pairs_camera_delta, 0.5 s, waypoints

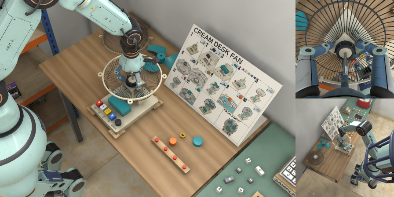R -59 -77 1310, 0 58 82, -57 67 -48, 64, tips 0 -40 146, 35 20 146, -34 20 146. Base. Camera 1168, 0 -58 -81

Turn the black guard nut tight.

position x=-2 y=+0 z=+0 rotation rx=+0.0 ry=-37.7 rz=-53.0 grip=+2 thumb thumb_x=+0 thumb_y=-1 thumb_z=+1 index index_x=+2 index_y=+1 index_z=+0 middle middle_x=-1 middle_y=+1 middle_z=+0 | base forward=+0 left=+0 turn_left=+0.0
